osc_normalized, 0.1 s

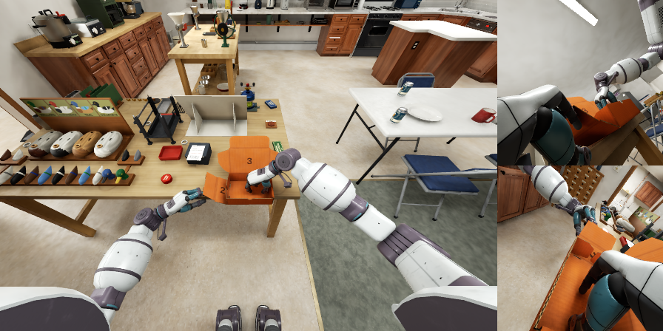R 552 -41 824, 1 0 -100, 9 100 0, 26, tips 21 25 154, 22 90 155, 9 54 93. L 511 212 829, 46 -76 -46, -23 40 -89, 21, tips 21 -29 153, 22 -87 154, 8 -54 93. Base. Head 0 50. Camera 116 0 1534, 64 0 -76, 0 -100 0

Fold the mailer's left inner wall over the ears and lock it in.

[0.000, 0.000, 0.000, 0.000, 0.000, 0.000, 0.84, -0.001, 0.008, -0.003, 0.003, -0.007, -0.001, 0.000, 0.000, 0.000, 0.021, -0.030, 0.068, 0.141, 0.066, -0.080, 0.62, 0.000, 0.000, 0.000, 0.000, 0.000, 0.000, 0.000, 0.000, 0.000, 0.000, 0.000, 0.000, 0.000, 0.000]
